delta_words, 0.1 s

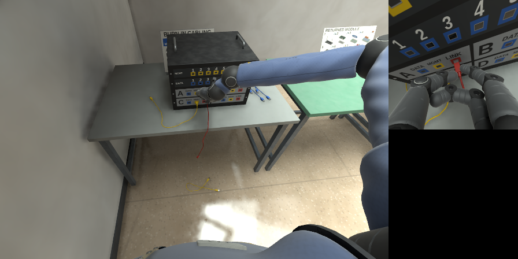R 57 626 794, -17 66 73, 94 34 -9, 0, tips 0 -1 169, 15 24 180, -15 -24 120. Base. Head -7 49. Camera 1563, 0 76 65, 100 0 0

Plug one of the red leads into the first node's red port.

R away 3 tipleft 1 open 1t500516489i500475491m500499499 B500500500
